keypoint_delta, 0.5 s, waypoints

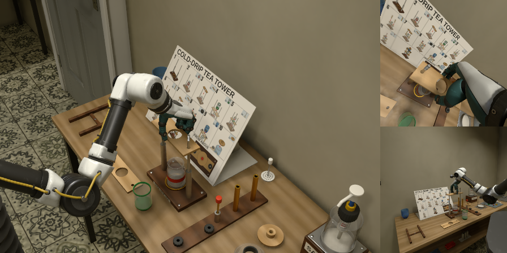R -42 912 979, -5 100 -8, 81 9 59, 54, tips 15 13 124, 22 83 126, 4 83 126, -10 43 57, -22 42 52. Base. Camera 1148, 0 67 74, 100 0 0

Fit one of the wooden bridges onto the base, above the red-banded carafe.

R499538500514501508491498491t500507500i500497500m500497499r500500499l500500499 B500500500
